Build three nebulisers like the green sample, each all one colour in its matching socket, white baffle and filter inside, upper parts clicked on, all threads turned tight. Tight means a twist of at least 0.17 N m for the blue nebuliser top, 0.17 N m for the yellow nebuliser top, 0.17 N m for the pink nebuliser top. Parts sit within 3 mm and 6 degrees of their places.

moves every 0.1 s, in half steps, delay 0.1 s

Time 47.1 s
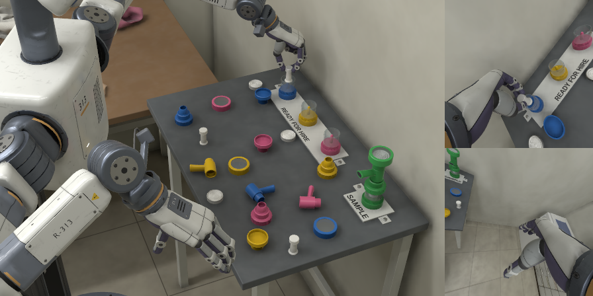C541 R487715433500600500599500487096t515488623i521606624m504606625r487607622l472604602e405697384 L543769647503600499400503501014t515470624i524441625m507440625r490458556l478458551e439702665

L500514500
L500514500
L500512500
L500512500
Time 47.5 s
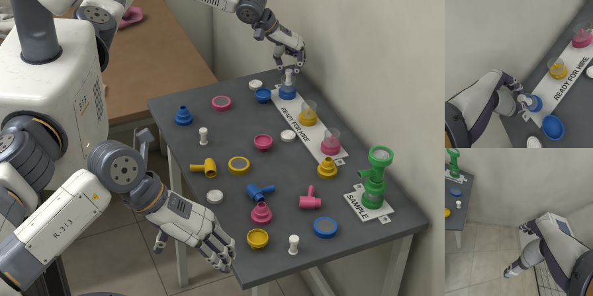C541 R487715433500600500599500487096t515488623i521606624m504606625r487607622l472604602e405697384 L543772647503600499400503501014t515470624i524441625m507440625r490458556l478458551e440703665

L500512500
L500514500
L500514500
L500510500
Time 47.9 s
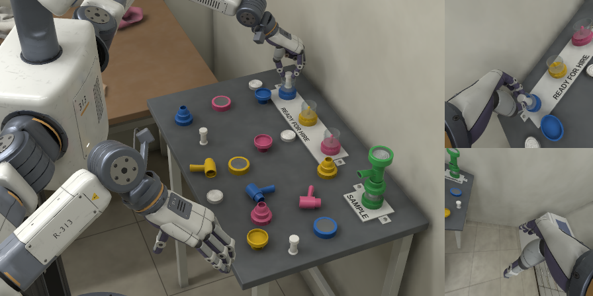C541 R487715433500600500599500487096t515488623i521606624m504606625r487607622l472604602e405697384 L543774647503600499400503501014t515470624i524441625m507440625r490458556l478458551e440703664

hold
hold
L500502500t501490497i499505498m499504498r500499500
Lt500497499i500502499m500502499
L500504500t500501500i500499500m500499500r500501500
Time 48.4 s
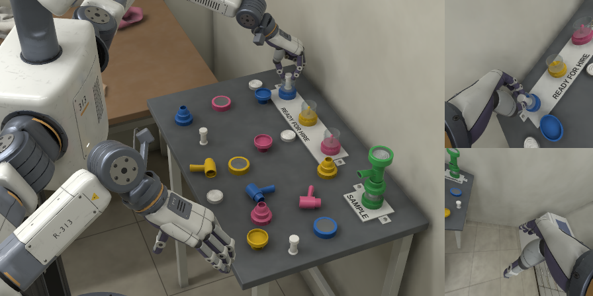C541 R487715433500600500599500487096t515488623i521606624m504606625r487607622l472604602e405697384 L543775647503600499400503501015t515470624i524440625m506440625r490458556l478458551e441703664

L500502500t500503500i500497500m501497500r500501500
L500490500t500505500i500495500m500495500
L498478499t500514500i500483500m500484500r500500503l500500503
L486460488500504500500t500511500i500486500m500486500r500501504l500501503
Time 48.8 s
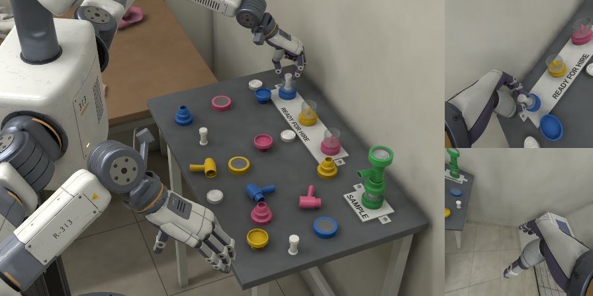C541 R487715433500600500599500487096t515488623i521606624m504606625r487607622l472604602e405697384 L543773647503600499400503501028t515477624i524433625m507433625r490459557l478459552e440703664

L469452473500512500500t500506500i499491500m500491500r500501507l501502506
L446462453500530500500t500500499l500501503
L427480438502546501500t500499500r500500504l500500503
L416496429501556503500t500499500r500500502l500500502
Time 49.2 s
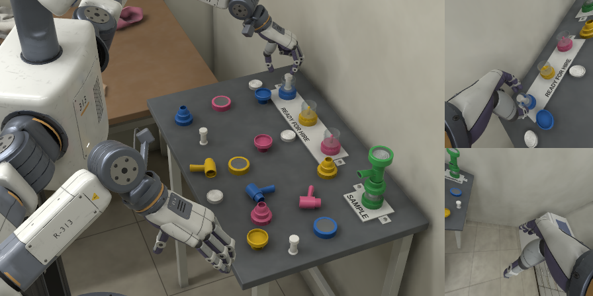C541 R487715433500600500599500487096t515488623i521606624m504606625r487607622l472604602e405697384 L534766639503600500402503519043t515482624i523424625m507424625r490460564l478460557e432699666

L417504427499560502500r500500502
L416510425499562502500
L416510425499562502500r500500501l501500501
L415508426499562502500
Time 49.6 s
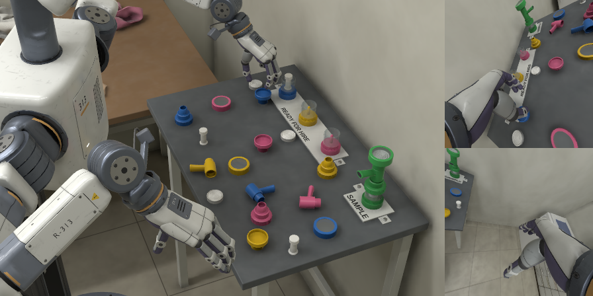C541 R487715433500600500599500487096t515488623i521606624m504606625r487607622l472604602e405697384 L519767626502600499415502552043t515482624i523424625m507424625r490460565l478460558e426696666

L415508426501564503500
L414508425501564503500l500501501
L415508424499564502500e490506501
L416512425500562500500
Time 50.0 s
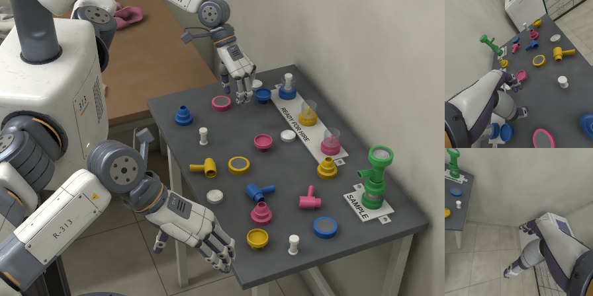C541 R487715433500600500599500487096t515488623i521606624m504606625r487607622l472604602e405697384 L502768611500600500444500583043t515482624i523424625m507424625r490460566l479461559e422695666

L419516428500560500500
L427528435501548503500
L439538446501534503500
L463540467499518502500
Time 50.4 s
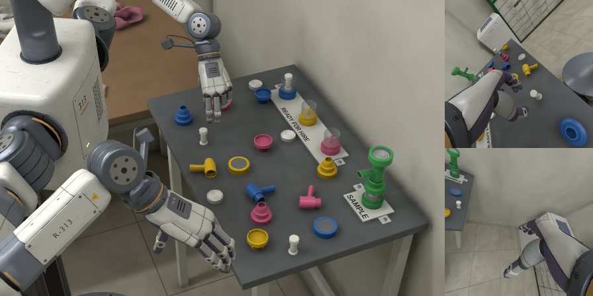C541 R487715433500600500599500487096t515488623i521606624m504606625r487607622l472604602e405697385 L486773597500600500480500598043t515482624i523424625m507424625r490460566l478461560e423696666

L483534486
L498520496500502500500
hold
hold
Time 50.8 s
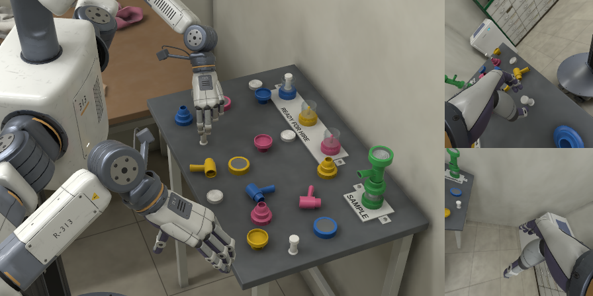C541 R487715433500600500599500487096t515488623i521606624m504606625r487607622l472604602e405697385 L484778595500600500483500599043t515482624i523424625m507424625r490460566l478461560e426697666

hold
hold
L501508503t500495500i500505500m500505500
L500518504
L499524502i500505500m500505500
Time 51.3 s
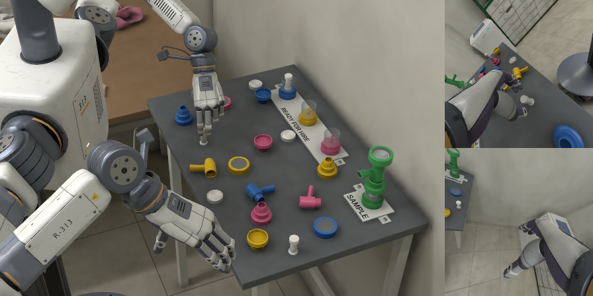C541 R487715433500600500599500487096t515488623i521606624m504606625r487607622l472604602e405697385 L484780595500600500483500599036t515479624i523428625m507428625r490460566l478461560e426697666

L500522500t500496500i500505500m500505500
L500514500i500505500m500505500
Lt500496500i500505500m500505500
Lt500496500i500505500m500505500
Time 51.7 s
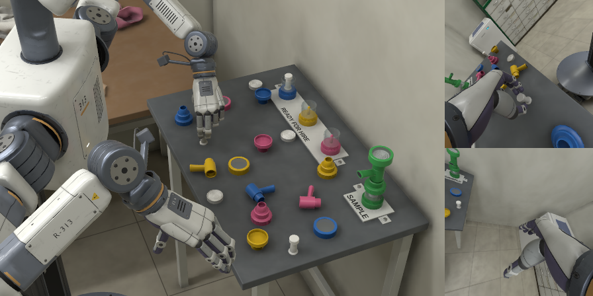C541 R487715433500600500599500487096t515488623i521606624m504606625r487607622l472604602e405697385 L484783595500600500483500599026t515475624i523434625m507434625r490460566l478461560e427698666

Lt500496500i500505500m500505500
Lt500496500i500505500m500505500
L500498500t500496500i500505500m500505500
L500488500t500501500i500506500m500506500
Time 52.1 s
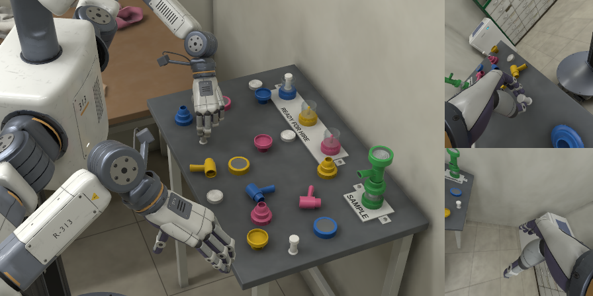C541 R487715433500600500599500487096t515488623i521606624m504606625r487607622l472604602e405697385 L484783595500600500483500599018t515471624i523439626m507438626r490460566l478461560e427698666

L506472501500498500500t500498499i500501499m500501499
L527454509500490500500t500492498i500502499m499502498r500500499l500500499
L556444516500480500500t501486497i500502499m499503498r500500497l501500497
L583450524500466500500t501486496i499505498m499505497
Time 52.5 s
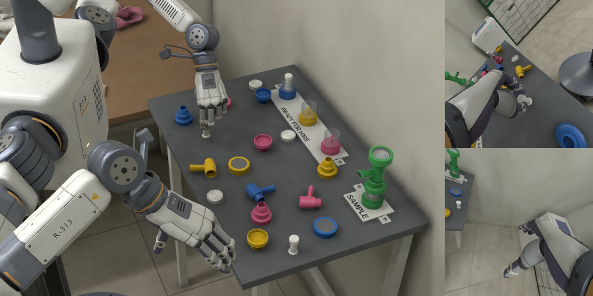C541 R487715433500600500599500487096t515488623i521606624m504606625r487607622l472604602e405697385 L489775597500600500477500597015t515470624i524440626m506439625r490460565l478461559e426697666

L600460530500452500500t501488497i499506498m500506498r500500497l501499497
L608468532500446500500i499507498m500508497r500500497l501499497
L609472535500444500500
L610474533500446500500r500500497l500500498
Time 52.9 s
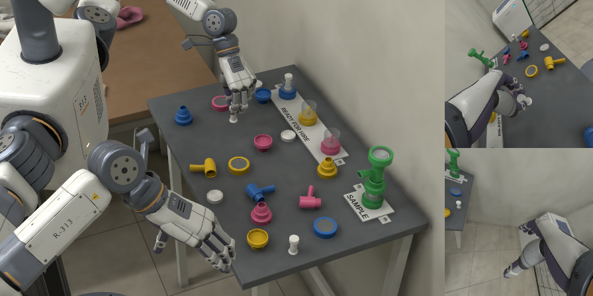C541 R487715433500600500599500487096t515488623i521606624m504606625r487607622l472604602e405697385 L509768603499600500445499584014t515470624i524441625m506440625r490460561l479460555e431699666

L610474533501444498500t501488497l500500498
L610474533501446498500m500506497r500499497l500500498
L610476533501446498500
L612476534501444498500r500499498l500499498
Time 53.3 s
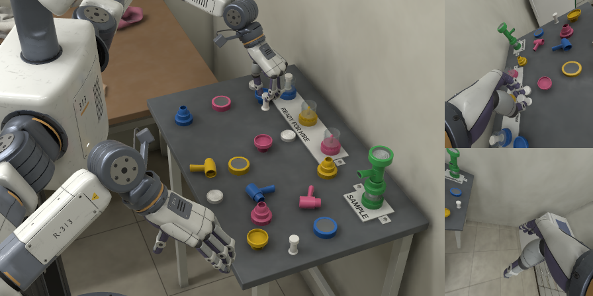C541 R487715433500600500599500487096t515488623i521606624m504606625r487607622l472604602e405697385 L531763610499600500418500558014t515470624i524441625m506440625r490459558l479460553e442703664

L610480533501446498500
L604494532501454498500e567514479
L593510528501466498500r499499499l500499499
L559522518503480499500
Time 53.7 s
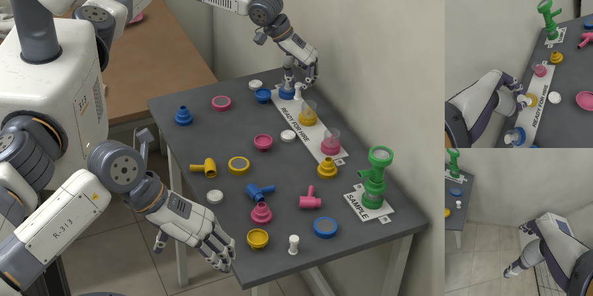C541 R487715433500600500599500487096t515488623i521606624m504606625r487607622l472604602e405697384 L550761615500600499405500532014t515470624i524441625m507440625r490459557l478459551e452705661

L527530509
L505522503r500498499
L499510502
hold
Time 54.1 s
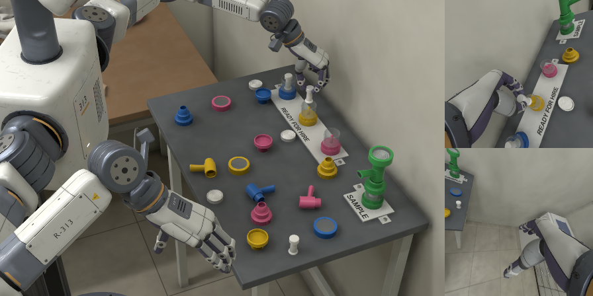C541 R487715433500600500599500487096t515488623i521606624m504606625r487607622l472604602e405697385 L555765617500600500403500526014t515470624i524441625m507440625r490457556l478458551e458707659

hold
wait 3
L500500500
L503500499497500501500
L504502498495500501500
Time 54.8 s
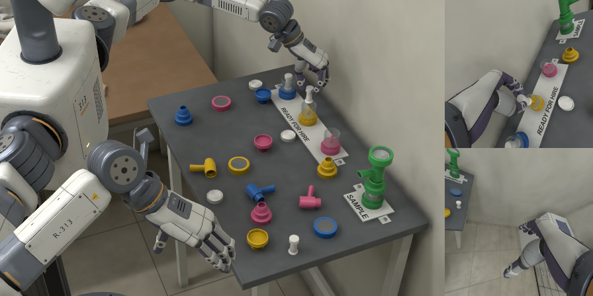C541 R487715433500600500599500487096t515488623i521606624m504606625r487607622l472604602e405697384 L555765617500600500403500526014t515470624i524441625m507440625r490457556l478458550e458707659

L504502498
L503504499497500501500
L502508501
L500512500
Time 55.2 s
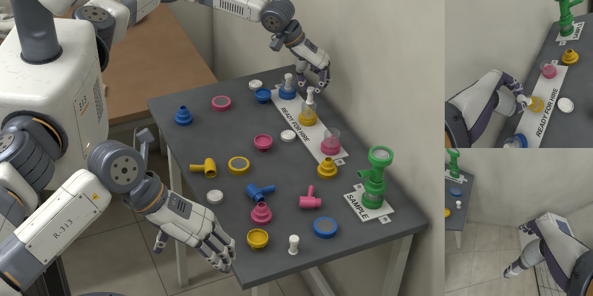C541 R487715433500600500599500487096t515488623i521606624m504606625r487607622l472604602e405697384 L556765617499600497403500526014t515470624i524441625m507440625r490457556l478458550e458708658

L500514500
L500512500
L500512500
L500512500
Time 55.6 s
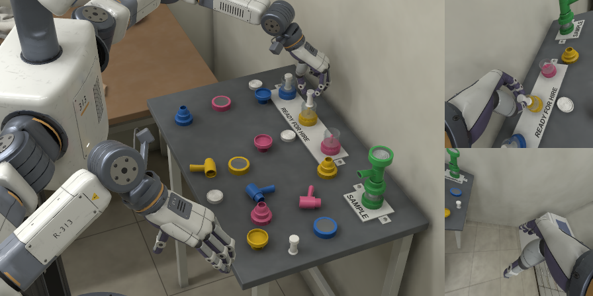C541 R487715433500600500599500487096t515488623i521606624m504606625r487607622l472604602e405697384 L556768617499600497403500526014t515470624i524441625m507440625r490457556l478458550e459708658

L500512500
L500512500
L500512500
L500512500
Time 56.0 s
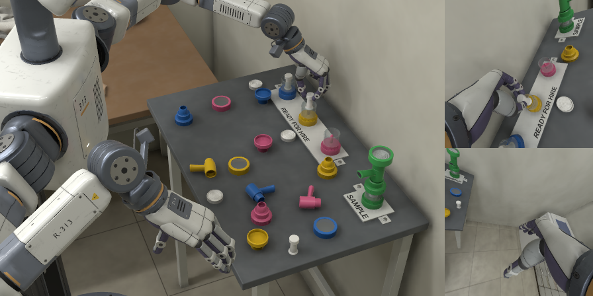C541 R487715433500600500599500487096t515488623i521606624m504606625r487607622l472604602e405697384 L556771617499600497403500526014t515470624i524441625m507440625r490457556l478458550e459709658

L500512500t502487496m500506498
L500514500
L500514500
L500512500i498507498
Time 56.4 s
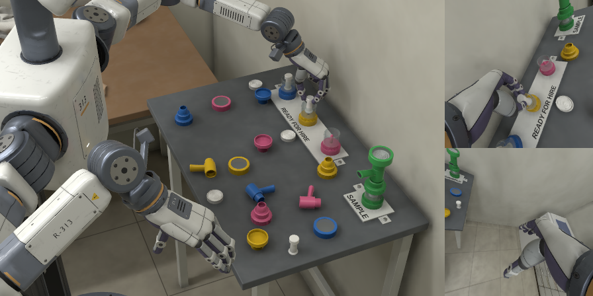C541 R487715433500600500599500487096t515488623i521606624m504606625r487607622l472604602e405697384 L556773617499600497403500526014t516469624i524441626m507439626r490457556l478458550e459710658

L500512500
L500510500
hold
hold
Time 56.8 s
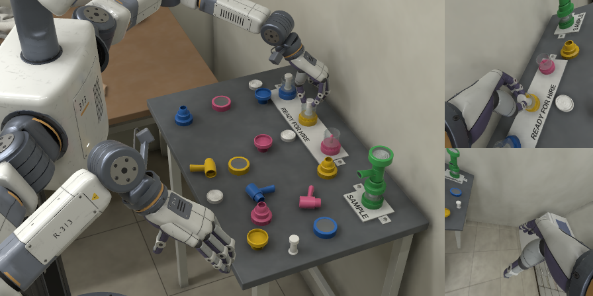C541 R487715433500600500599500487096t515488623i521606624m504606625r487607622l472604602e405697384 L556775617499600497403500526014t516469624i524441626m507440626r490457556l478458550e459710658

hold
L500502500t501491498i499505498m499505498
Lt500497499i500502499m500502499
Lt500501500i500499500m500499500
L500500500t500503500i500497500m501496500
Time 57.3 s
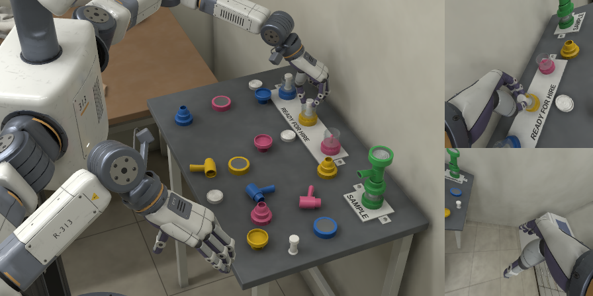C541 R487715433500600500599500487096t515488623i521606624m504606625r487607622l472604602e405697384 L556775617499600497403500526016t516471624i524441626m507439625r490457556l478458550e459710658

L500490500t500504500i500494500m500494500
L499474497t500514500i501482500m500484500r500502504l500501503
L497458477t500511500i500486500m499487500
L492452454500502500500t500506500m499492500r500502507l501502506
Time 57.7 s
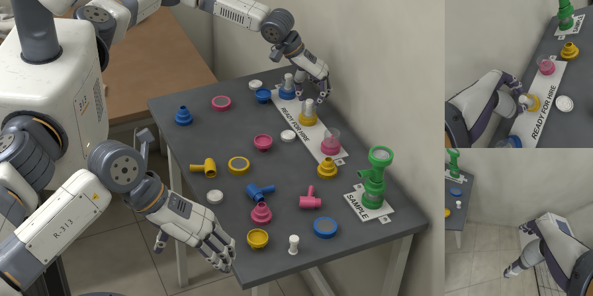C541 R487715433500600500599500487096t515488623i521606624m504606625r487607622l472604602e405697384 L556771615499600497403500526041t516482624i525426626m507426625r490458559l478459553e459709658

L489462422500504500500i499499500r500501504l501501503
L485480402500504500500m500501500r500500504e529496486
L483494384500506500500r500500502l500500502e540502479
L483502384502508501500r500500502
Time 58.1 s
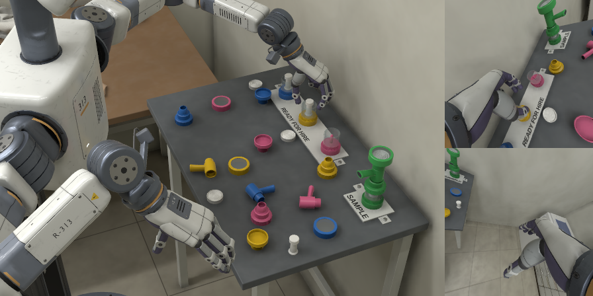C541 R487715433500600500599500487096t515488623i521606624m504606625r487607622l472604602e405697385 L553766597499600498404500529042t516482624i524425626m506425625r490459564l479460556e464709655

L482506386502508501500t499500500r500500502
L481506388500508500500l500500502
L480506385500508500500r500501501
L483506384500510500500r500501501
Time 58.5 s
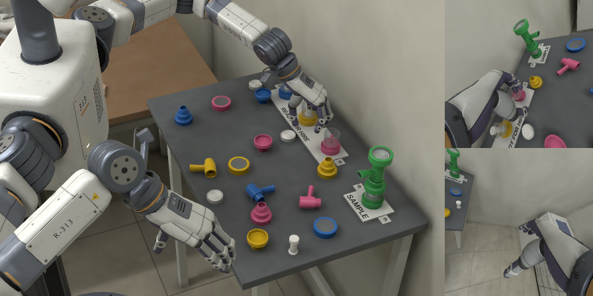C541 R487715433500600500599500487096t515488623i521606624m504606625r487607622l472604602e405697384 L549767575499600498406500534042t515482624i524425626m506425625r490459565l478461559e474713648

L483504384501510498500l501500501
L482504386501508498500e560512440
L480506385500508500500
L482504386500508500500
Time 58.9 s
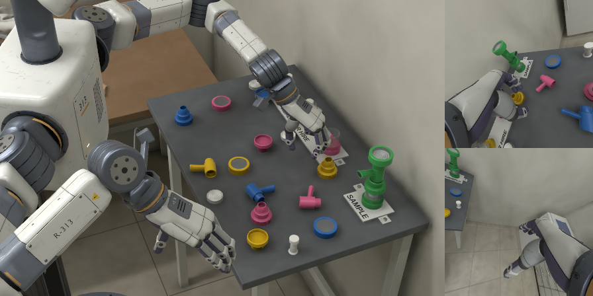C541 R487715433500600500599500487096t515488623i521606624m504606625r487607622l472604602e405697384 L546768555500600499408500539042t515482624i524425626m506425625r490460566l479461560e483715640

L480506385500508500500
L484506387501508498500
L482506386500508500500e549512415
L482506386500508500500e544508410
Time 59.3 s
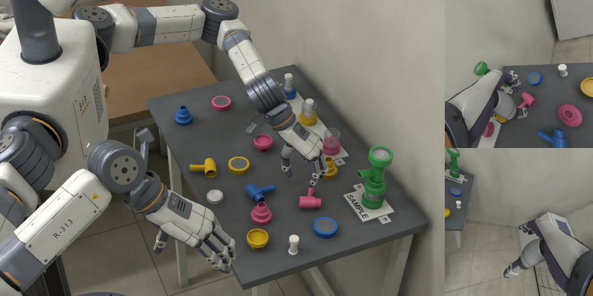C541 R487715433500600500599500487096t515488623i521606624m504606625r487607622l472604602e405697385 L543769532500600499410500544042t515482624i524425626m506425625r490460566l479461560e494719625

L482506386501508498500e540508406
R500500500 L481512388501508498500e533514402
L484524399500506500500e524520410
L487536414500504500500e513524425
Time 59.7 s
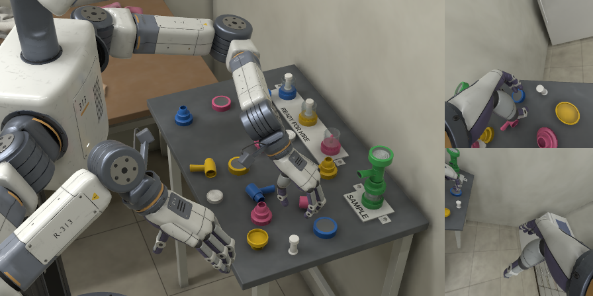C541 R487715433500600500599500487096t515488623i521606624m504606625r487607622l472604602e405697384 L539772507500600500413500549042t515482624i524425626m506425625r490460566l479461560e503722602

L491540447
L495534476
L499520497
hold
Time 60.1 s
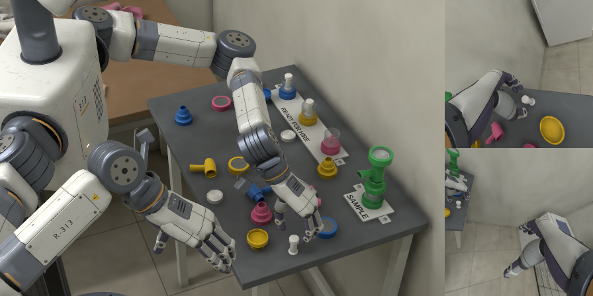C541 R487715433500600500599500487096t515488623i521606624m504606625r487607622l472604602e405697385 L538778500500600501413500550042t515482624i524425626m506425625r490460566l479461560e504725595

hold
hold
hold
L500508500t500495500i500506500m500505500
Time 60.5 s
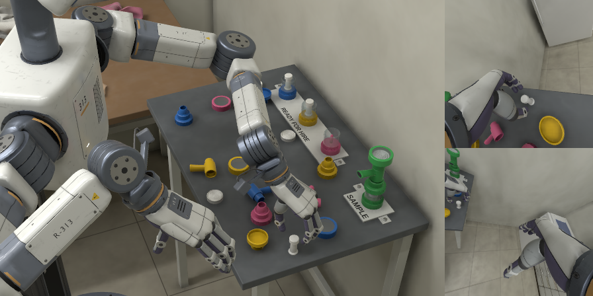C541 R487715433500600500599500487096t515488623i521606624m504606625r487607622l472604602e405697384 L538778500500600500413500550042t515482624i524425626m506425625r490460566l479461560e503726595

L500518500
L500524500t500495500i500506500m500505500
L500522500t500496500i500507500m500505500
L500514500t500496500i500507500m500505500
